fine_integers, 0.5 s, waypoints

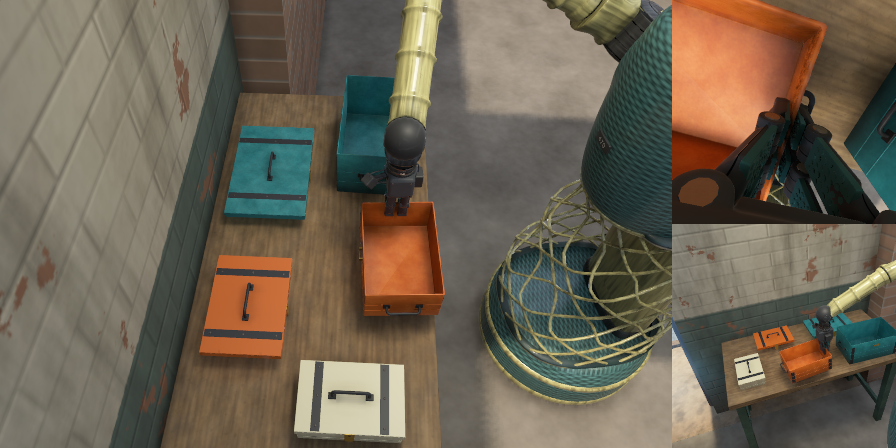R 674 42 126, 0 -2 -100, -10 -99 2, 3. Camera 902 853 1191, -6 -59 -81, -99 11 0
67351,4248,12591,31169,-1636,-30,294

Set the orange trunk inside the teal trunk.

67806,567,24200,30617,7348,2,0
